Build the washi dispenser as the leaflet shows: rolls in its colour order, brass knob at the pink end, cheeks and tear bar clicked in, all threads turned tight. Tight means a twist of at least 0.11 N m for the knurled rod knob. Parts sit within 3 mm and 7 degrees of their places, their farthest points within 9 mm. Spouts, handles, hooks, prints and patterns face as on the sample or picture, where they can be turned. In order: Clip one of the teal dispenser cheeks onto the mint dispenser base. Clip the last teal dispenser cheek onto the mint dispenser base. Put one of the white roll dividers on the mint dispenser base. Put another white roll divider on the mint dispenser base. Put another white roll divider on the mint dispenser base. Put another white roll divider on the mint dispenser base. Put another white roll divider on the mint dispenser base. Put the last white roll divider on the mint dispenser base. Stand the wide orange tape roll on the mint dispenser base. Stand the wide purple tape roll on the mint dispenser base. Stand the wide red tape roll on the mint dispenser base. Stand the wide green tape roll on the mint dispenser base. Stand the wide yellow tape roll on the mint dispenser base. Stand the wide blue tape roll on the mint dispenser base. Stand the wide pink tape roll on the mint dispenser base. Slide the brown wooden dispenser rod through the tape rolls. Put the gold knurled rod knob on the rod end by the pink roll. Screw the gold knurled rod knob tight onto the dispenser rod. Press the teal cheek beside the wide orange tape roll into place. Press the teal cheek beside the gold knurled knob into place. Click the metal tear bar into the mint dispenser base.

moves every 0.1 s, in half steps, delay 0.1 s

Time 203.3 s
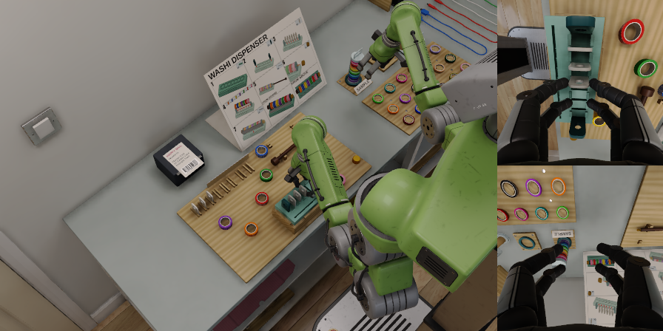C557 R580812544481596520426500432050t518467647i518533647m482533647r482467647e612781463 L524838453502600497431504572030t518521647i518475647m482480646r482520646e544785381

Lt500507500i500494500m500494500r500507500
Lt500505500i500496500m500495500
Li500499500m500496500
Li500502500
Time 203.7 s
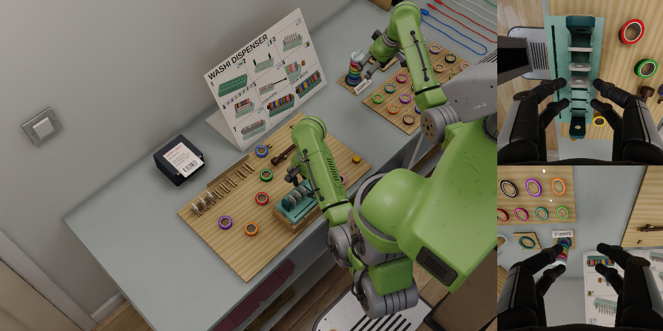C557 R580812544481596520426500432050t518467647i518533647m482533647r482467647e612781463 L524838453502600497431504572041t518527647i518470647m482474646r482526646e544785381

L500496498i500502500
L500480498
L494462498
L462458499
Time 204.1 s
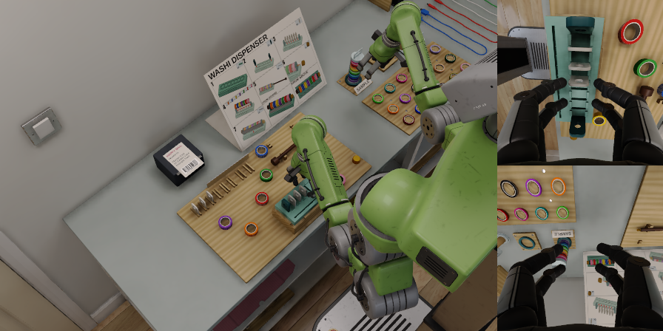C557 R580812544481596520426500432050t518467647i518533647m482533647r482467647e612781463 L524837453502600497431504572040t518528647i518472647m482472646r482528646e544784381

L424468501
L392488503
L376504504502500502500
L370516503e446490534
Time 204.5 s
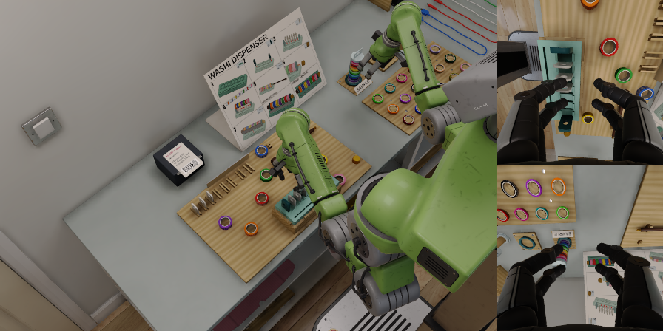C557 R580812544481596520426500432050t518467647i518533647m482533647r482467647e612781463 L511831454502600497431504572040t518528647i518472647m482472646r482528646e539780385

L370520503e440484536
L372524503502502504500
L372526503
L374532503504500504500
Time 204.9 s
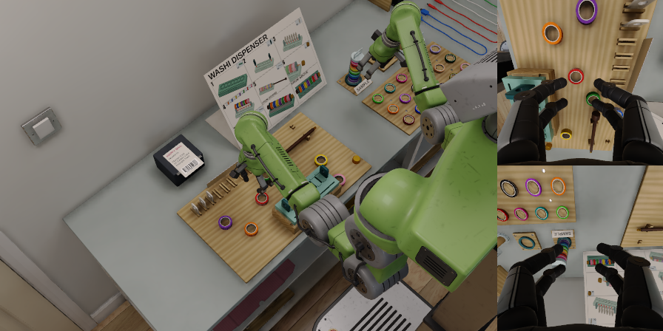C557 R580812544481596520426500432050t518467647i518533647m482533647r482467647e612781463 L484835455502600498431503573040t518528647i518472647m482472646r482528646e527777393

L380536504
L398542503
L420542503502500504500
L456542501
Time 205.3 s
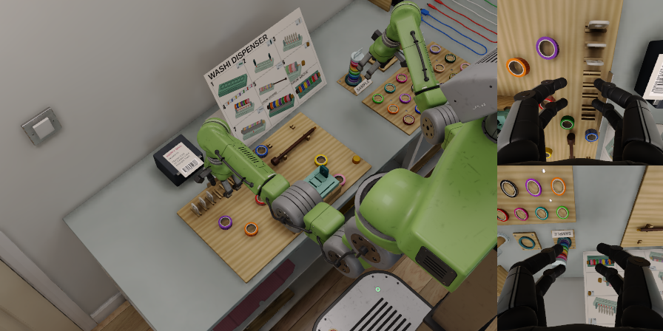C557 R580812544481596520426500432050t518467647i518533647m482533647r482467647e612781463 L459842456502600499431502573040t518528647i518472647m482472646r482528646e512774401

L482536499
L500530498
L502522498502500502500
hold
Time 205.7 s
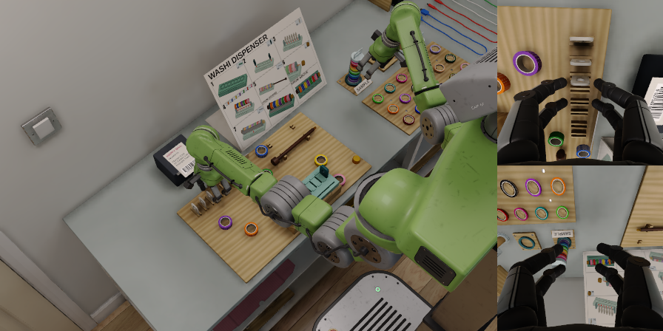C557 R580812544481596520426500432050t518467647i518533647m482533647r482467647e612781463 L453850457501600499431501573040t518528647i518472647m482472646r482528646e507774403

hold
hold
L502500498
hold
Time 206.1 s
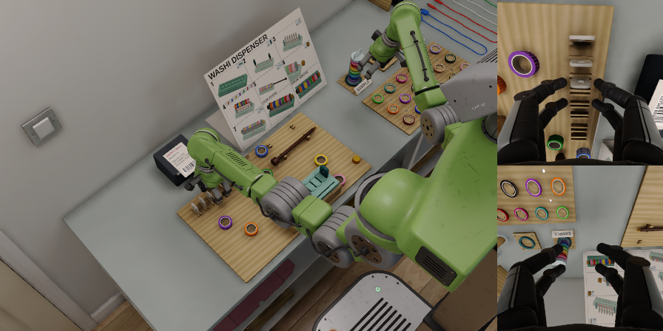C557 R580812544481596520426500432050t518467647i518533647m482533647r482467647e612781463 L453852457500600500431500573040t518528647i518472647m482472646r482528646e507774403

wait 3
Lt500496500i500503500m500502500r500498500
Lt500494500i500505500m500505500r500495500
L502498500t500494500i500505500
Li500505500m500505500r500495500
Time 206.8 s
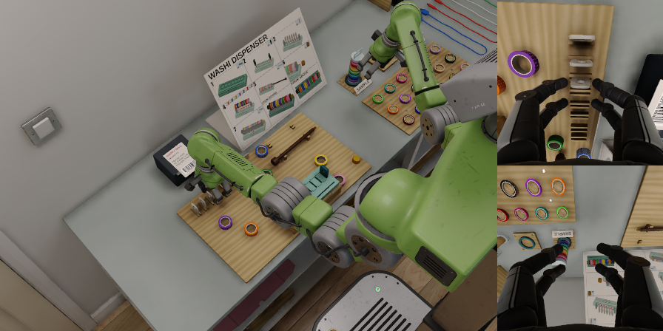C557 R580812544481596520426500432050t518467647i518533647m482533647r482467647e612781463 L453852457500600500431500573034t518524647i518475647m482474646r482526646e507775403

Lt500496499i500504499m500503499r500497499
Lt500488496i500515495m500514496r500486496
Lt500482493i500525490m500523491r500477491
Li500523491m500519493r500481493
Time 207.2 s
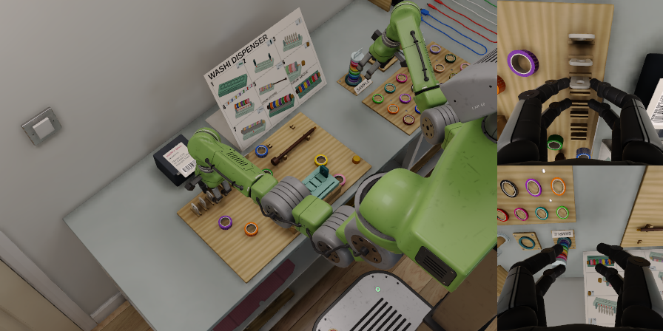C557 R580812544481596520426500432050t518467647i518533647m482533647r482467647e612781463 L453852457500600500431500573026t518520647i518478646m482481645r482518645e507774403

Lt500489496i500517494m500504499r500496499
Lt500492497i500512496m500495502r500505502
Lt500494498i500509497m500492503r500508503
Lt500496499i500506498m500491503r500509503
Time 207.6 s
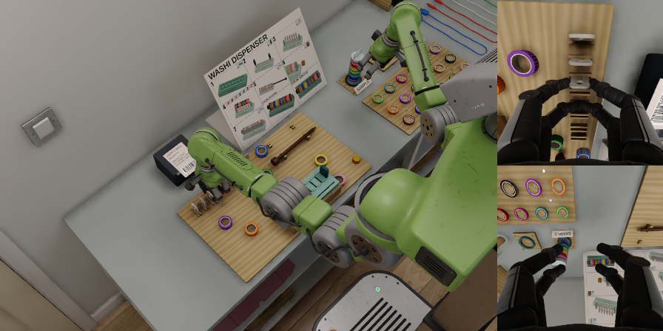C557 R580812544481596520426500432050t518467647i518533647m482533647r482467647e612781463 L453852457500600500431500573025t518520646i518479646m482492642r482508642e507774403

L502494498t500497499i500505499m500492503r500508503
L506480498t500498499i500504499m500494502r500506502
L516462497i500503499m500495501r500504501
L542446497t500498499r500503500
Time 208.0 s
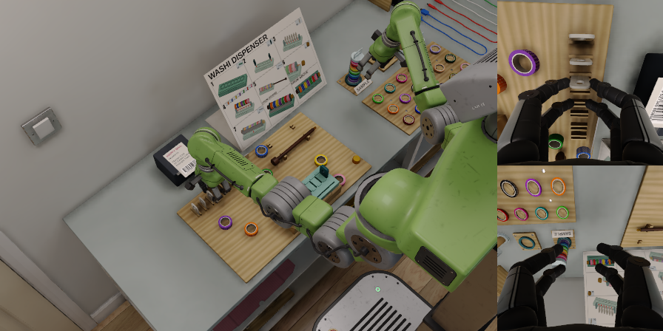C557 R580812544481596520426500432050t518467647i518533647m482533647r482467647e612781463 L453850457500600500431500573026t518521647i518478646m482482645r482517645e508774403

L572436497t500495499i500506498m500502499r500498499
L598434497t500492497i500512496m500508497r500492497
L612438496t500487496i500518494m500514495r500486495
L618444498
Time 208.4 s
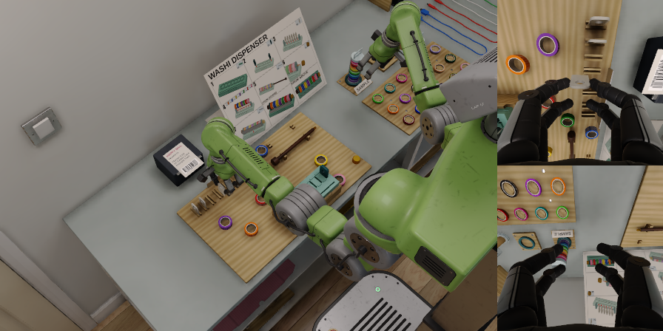C557 R580812544481596520426500432050t518467647i518533647m482533647r482467647e612781463 L466838457499600501431499573026t518520646i518478646m482483644r482516644e518776398

L620448498i500516495m500506499r500495499
L622454498t500492498i500512497m500497502r500503502
L624460498t500494498i500509498m500493503r500507503
L628468497t500496499i500507499m500492503r500508503
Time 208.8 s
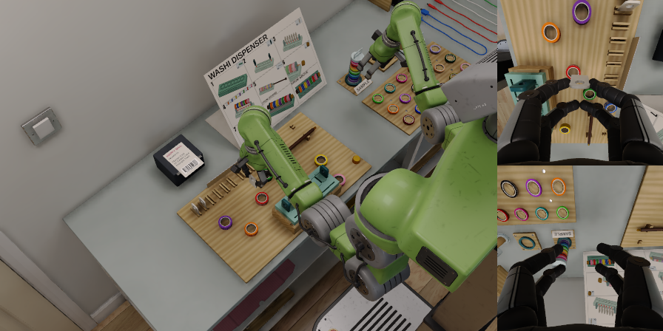C557 R580812544481596520426500432050t518467647i518533647m482533647r482467647e612781463 L490827456499600501431499573025t518519647i518478646m482492642r482508642e531777391

L628478497t500496499i500506499m500493502r500507502
L624500498t500497499i500505498m500495501r500505501
L614522498t500498499i500504499m500496501r500504501
L582544496m500497501r500503501e525522482
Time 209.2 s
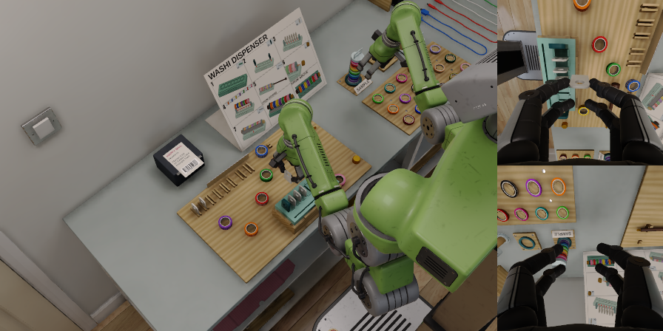C557 R580812544481596520426500432050t518467647i518533647m482533647r482467647e612781463 L516823456499600501431499573026t518520647i518478647m482483645r482516645e542778385

L548552497i500503500m500497501r500503501
L522548497i500504499m500499500r500501500
L506532498t500496499i500506498m500501499r500499499
L500516498i500507498m500502499r500498499
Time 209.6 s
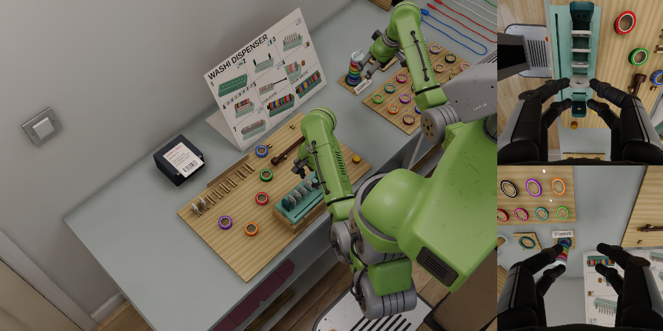C557 R580812544481596520426500432050t518467647i518533647m482533647r482467647e612781463 L528833456500600500431500573027t518520647i518477647m482480646r482519646e545783382

Lt500495498i500508497m500504499r500496499
Lt500493498i500510497m500505499r500495499
hold
Li500508498m500501500r500499500
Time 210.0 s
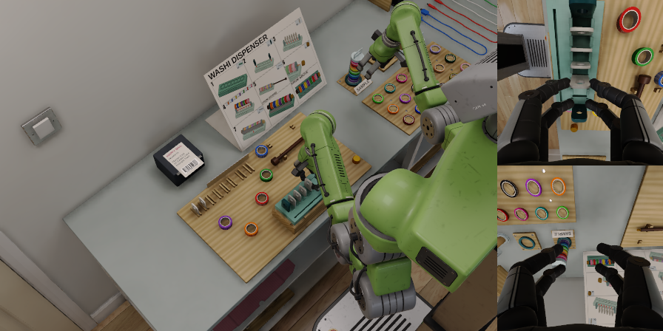C557 R580812544481596520426500432050t518467647i518533647m482533647r482467647e612781463 L528835456500600500431500573026t518520646i518478646m482484645r482516645e545784382

Lt500495499i500506499m500498501r500502501
Lt500497499i500505499m500496501r500504501
Li500504499m500496501r500504501
Lt500498499i500504499m500496501r500504501
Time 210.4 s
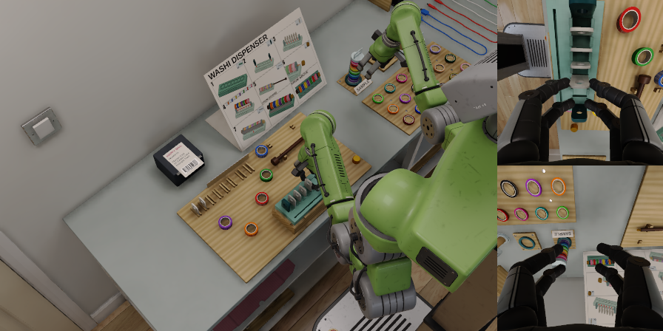C557 R580812544481596520426500432050t518467647i518533647m482533647r482467647e612781463 L528835456500600500431500573026t518520647i518478647m482484645r482516645e545784382

L500500498502500498500i500503499
L498504498504500494500
L496510496t500496499i500506498m500502499r500498499
L498512496t500494499i500509498m500505499r500495499
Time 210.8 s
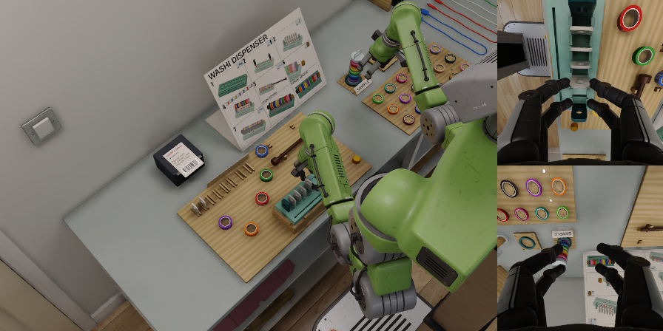C557 R580812544481596520426500432050t518467647i518533647m482533647r482467647e612781463 L528835456502600501431501573027t518520647i518477647m482480646r482519646e545784381

L500512498t500493498i500510497m500506498r500494498
L502512498
Lt500495498i500508498m500501500r500499500
Lt500496499i500506499m500497501r500503501
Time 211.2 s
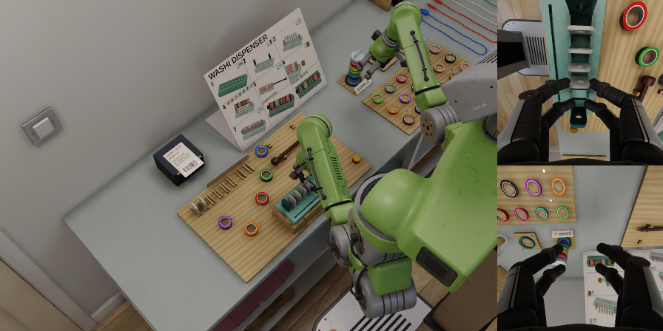C557 R580812544481596520426500432050t518467647i518533647m482533647r482467647e612781463 L528838456503600501431501573026t518520647i518478646m482486644r482514644e545785381

Lt500497499i500505499m500496501r500504501
Li500504499m500496501r500504501
Lt500498500i500503500r500502501
Lt500499500i500501500m500501500r500499500
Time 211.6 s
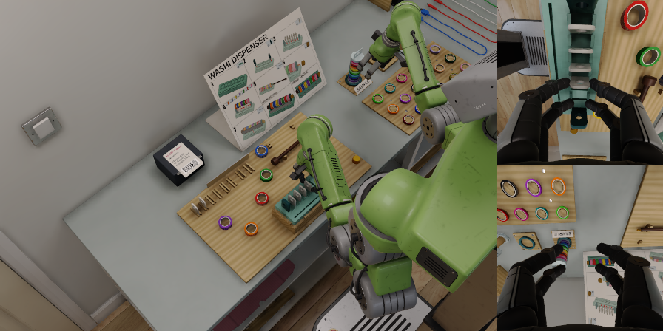C557 R580812544481596520426500432050t518467647i518533647m482533647r482467647e612781463 L528838456503600501431501573026t518520647i518478647m482482645r482518645e545786381

Lt500501500i500499500
Lm500501499r500499499
Lt500502500i500498500m500499500r500501500
Lt500503500i500498500m500497500r500503500
Lt500506500i500495500m500493501r500507501
Lm500492501r500508501
Li500498500m500493501r500507501
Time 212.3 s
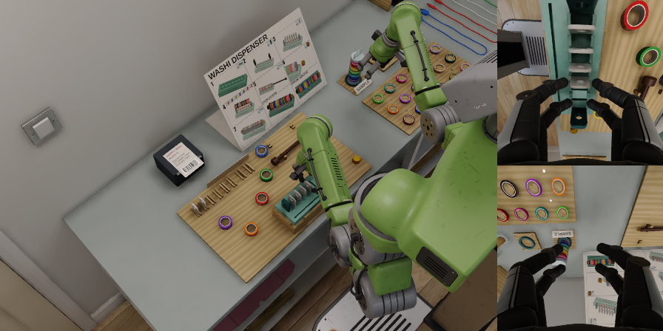C557 R580812544481596520426500432050t518467647i518533647m482533647r482467647e612781463 L528838456503600501431501573037t518526647i518473647m482478646r482521646e545786381

Lr500505501
L500496498
L500480498m500498500r500502500
L494464496
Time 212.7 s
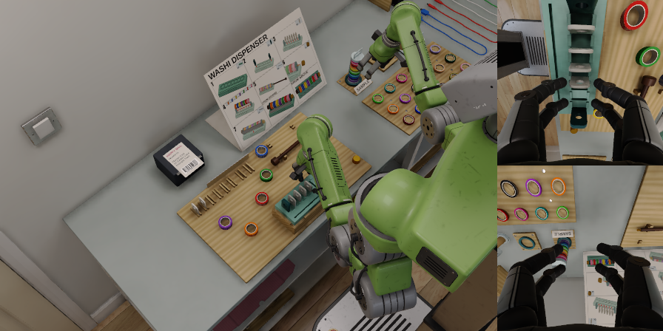C557 R580812544481596520426500432050t518467647i518533647m482533647r482467647e612781463 L528838456503600501431501573040t518528647i518472647m482473646r482527647e545786381

L464460494r500501500
L429468493
L399484491498500500500
L381500490498500502500
